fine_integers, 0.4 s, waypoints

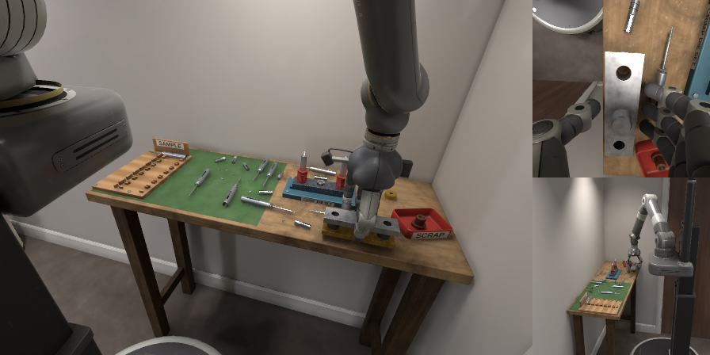R 302 -483 882, 0 0 -100, 100 -10 0, 58, tips 0 -42 175, 30 39 178, 0 40 178, -30 40 178. Base. Camera -189 -354 1254, 85 14 -51, 18 -98 2
30162,-48346,88221,-23256,-21081,-39,5780,0,-4154,17548,3034,3950,17823,0,3956,17813,-3034,3962,17827,0,0,0

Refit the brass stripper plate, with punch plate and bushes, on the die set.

30106,-48448,85017,-23289,-21107,-21,3609,0,-3036,17548,3034,2727,17823,0,2733,17814,-3034,2738,17827,-17,0,4
